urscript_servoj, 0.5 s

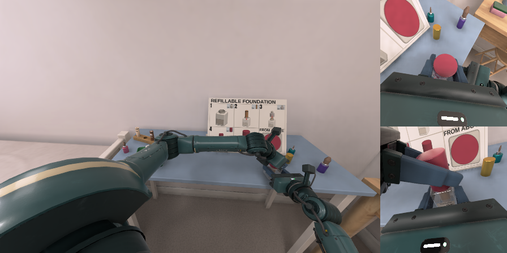R joints 36 -1 -34 73 -135 29 -26, 633 96 798, 67 71 -21, 72 -69 0, 44. L joints 69 34 -72 92 -137 52 36, 640 83 840, 71 -34 -61, -44 -90 -2, 39. Torso joints 255. Base. Head 44 27. Camera 94 64 1212, 63 62 -46, 70 -71 0
servoj([0.6224, -0.0233, -0.5911, 1.2785, -2.3613, 0.5029, -0.4504]) # right
rq_move(154) # right
servoj([1.2028, 0.5852, -1.2505, 1.6026, -2.3833, 0.9103, 0.6359]) # left
rq_move(165) # left
set_torso([0.255])
set_base([0.000, 0.000, 0.0000])
set_head([0.7763, 0.4800])

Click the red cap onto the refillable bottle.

servoj([0.6245, -0.0231, -0.5915, 1.2745, -2.3576, 0.5017, -0.4518]) # right
rq_move(207) # right
servoj([1.1937, 0.5744, -1.2600, 1.5784, -2.3762, 0.9115, 0.6262]) # left
rq_move(190) # left
set_base([0.000, 0.000, -0.0001])
